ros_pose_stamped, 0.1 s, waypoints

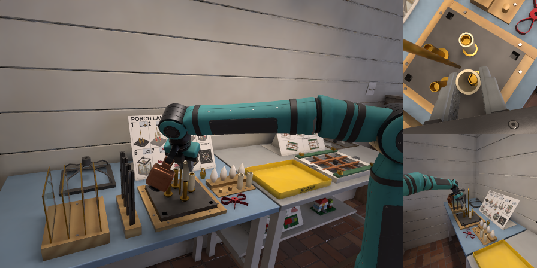R 659 238 177, 24 -43 -87, -87 -50 1, 25. Base. Camera 78 728 555, 69 -65 -31, -67 -74 7
pose: {position: {x: 0.6594, y: 0.2377, z: 0.1766}, orientation: {x: 0.837, y: -0.483, z: 0.221, w: 0.131}}
gripper: {position: 0.0249}
base: {forward: 0.0000, left: 0.0000, turn_left: 0.000}

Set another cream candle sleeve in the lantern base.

pose: {position: {x: 0.6603, y: 0.2372, z: 0.1682}, orientation: {x: 0.837, y: -0.483, z: 0.221, w: 0.131}}
gripper: {position: 0.0190}
base: {forward: 0.0002, left: -0.0007, turn_left: 0.000}
